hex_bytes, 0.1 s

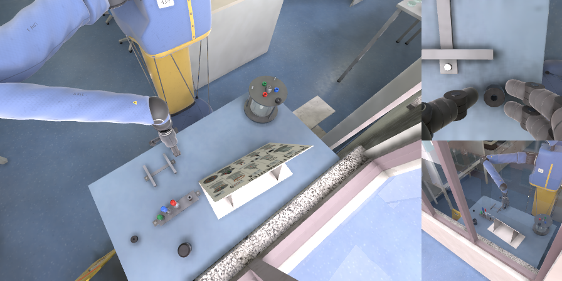R -188 896 384, 0 100 0, -52 0 85, 34, tips 0 -29 176, 15 27 178, -15 28 178. Base. Camera 922, 0 90 43, 100 0 0

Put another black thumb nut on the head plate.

802807803800800800CA280081A8008007E68008007E7800800800800
